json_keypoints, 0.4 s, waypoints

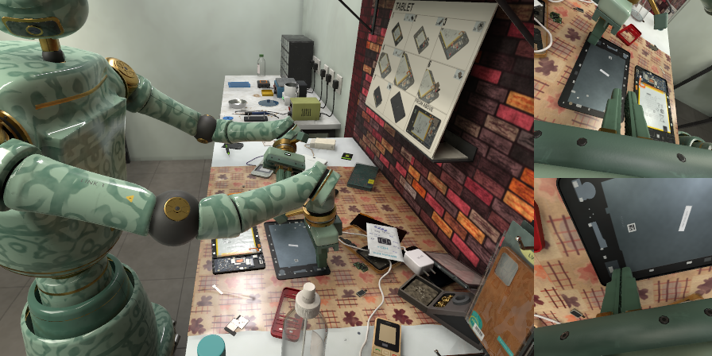R 669 -68 14, 12 1 -99, -19 98 -1, 1. L 575 102 96, 0 -87 -49, -93 -18 32, 7. Base. Camera 567 -655 553, -4 87 -48, 100 5 1
{"right": {"points": [655.1, -68.8, 133.4, 671.4, -77.6, 14.4, 667.4, -57.4, 14.1]}, "left": {"points": [575.6, 206.2, 154.8, 562.9, 99.3, 99.9, 587.9, 104.2, 91.3]}, "base": [0.0, 0.0, 0.000]}

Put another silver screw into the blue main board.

{"right": {"points": [658.8, -69.8, 183.4, 654.5, -64.9, 62.9, 657.0, -41.3, 66.2]}, "left": {"points": [582.9, 190.2, 163.8, 561.8, 85.0, 105.8, 605.0, 89.1, 99.2]}, "base": [-0.1, 0.0, 0.000]}
